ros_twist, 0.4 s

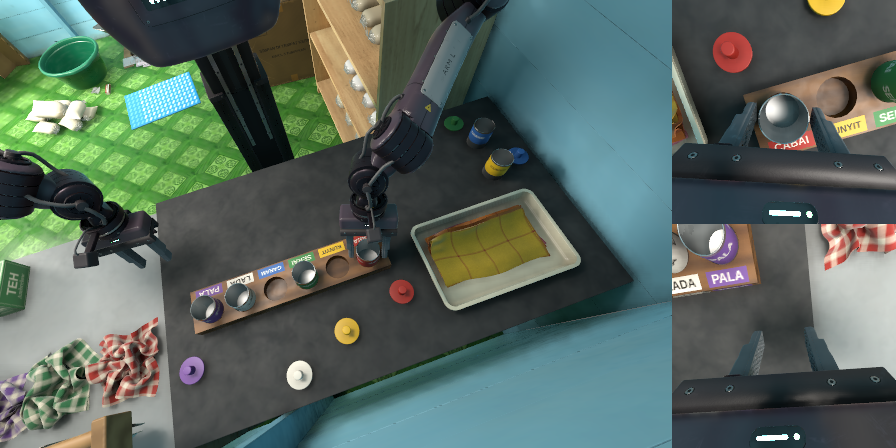R 291 -311 110, 20 -2 -98, -15 -99 -1, 47. L 458 120 66, 31 -15 -94, -43 -90 0, 61. Base. Camera 654 14 693, -41 10 -91, 40 91 -8

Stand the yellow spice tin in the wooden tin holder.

right_twist: {linear: {x: 0.000, y: 0.000, z: 0.000}, angular: {x: 0.00, y: 0.00, z: 0.00}}
right_gripper: {position: 0.047}
left_twist: {linear: {x: -0.005, y: 0.020, z: 0.091}, angular: {x: 0.00, y: 0.01, z: 0.03}}
left_gripper: {position: 0.061}
cmd_vel: {linear: {x: 0.000, y: 0.000}, angular: {z: 0.000}}
